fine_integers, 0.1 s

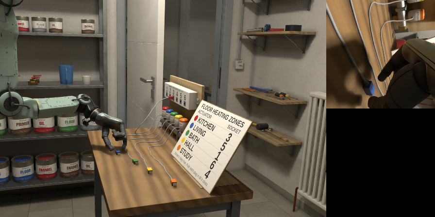R 450 -189 34, -28 -61 -74, 89 -46 5, 21, tips 19 28 148, 20 84 150, 8 52 89, -13 48 79. Base. Camera -440 -1237 504, 74 64 -21, 66 -75 3
45009,-18913,3400,22332,13284,-8220,2069,1943,2847,14845,1967,8413,14998,836,5238,8905,-1347,4812,7927,0,0,0

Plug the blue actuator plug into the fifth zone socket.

45048,-18815,2257,22329,13302,-8195,1563,1942,3185,14845,2067,7930,14996,831,5251,8930,-1348,4807,7931,-5,0,0
